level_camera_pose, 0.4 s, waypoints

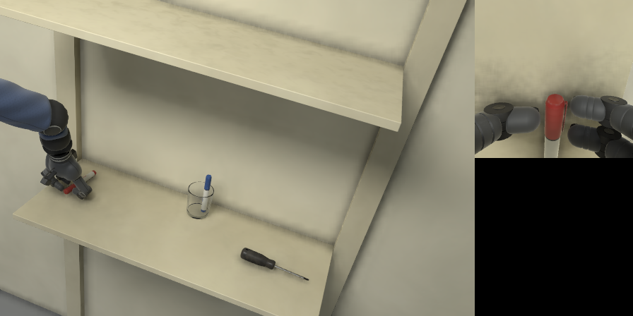R -370 934 1150, 2 94 35, -90 -13 42, 26, tips 0 -24 157, 15 24 158, -15 25 159. Camera 940, 9 53 84, 99 -17 0
R407734537502594535410487542026t500500500i500500500m500500500

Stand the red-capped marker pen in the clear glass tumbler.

R407734537502594535410487542031t500496501i500501501m500501501
